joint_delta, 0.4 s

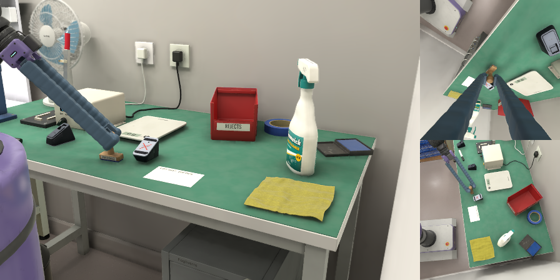R joints -53 49 114 -60 49 157, 585 289 868, 42 -52 -74, 77 63 0, 26. Torso joints 210. Camera -116 -460 1203, 80 50 -33, 54 -84 1

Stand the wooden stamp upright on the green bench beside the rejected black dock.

R500504498500501499540
